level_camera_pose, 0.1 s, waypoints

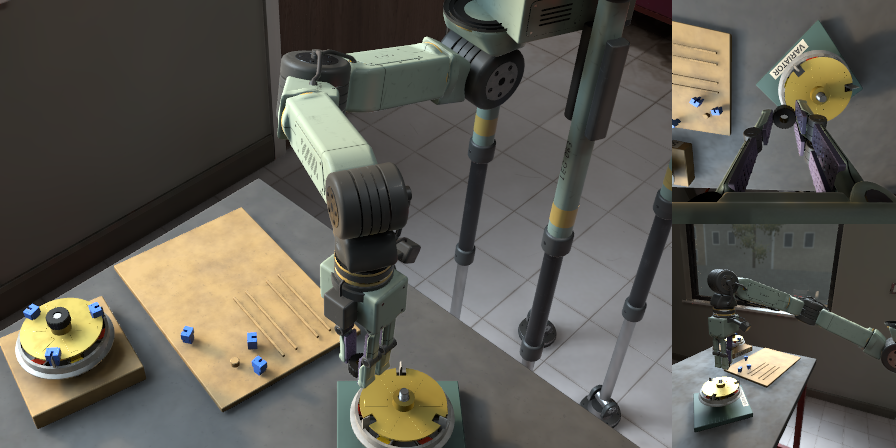R 28 824 651, 0 100 0, 73 0 -69, 28. Base. Camera 1780, 0 68 73, 100 0 0
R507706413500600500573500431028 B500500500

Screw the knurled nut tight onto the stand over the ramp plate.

R519706407500600500590500457000
